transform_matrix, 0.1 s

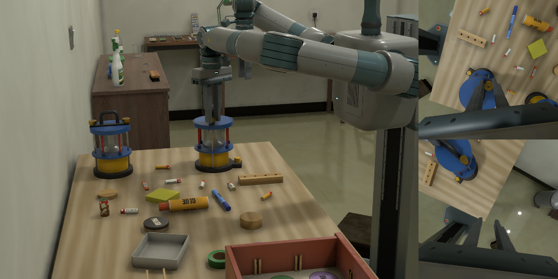R 383 -300 267, 0 0 -100, 16 -99 0, 35. L 582 -53 187, 0 0 -100, 93 37 0, 24. Base. Camera 1108 1728 688, -26 -92 -30, -96 28 -3
right matrix: 0.987 0.163 -0.001 0.383 0.163 -0.987 0.002 -0.300 -0.001 -0.003 -1.000 0.267; gripper: 0.035
left matrix: -0.367 0.930 0.001 0.582 0.930 0.367 -0.001 -0.053 -0.001 0.001 -1.000 0.187; gripper: 0.024
base: 0.000 0.000 0.000

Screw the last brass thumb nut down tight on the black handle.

right matrix: 0.987 0.163 -0.001 0.383 0.163 -0.987 0.003 -0.300 -0.001 -0.003 -1.000 0.267
left matrix: 0.252 0.968 -0.001 0.586 0.968 -0.252 0.000 -0.053 -0.001 -0.001 -1.000 0.187; gripper: 0.021
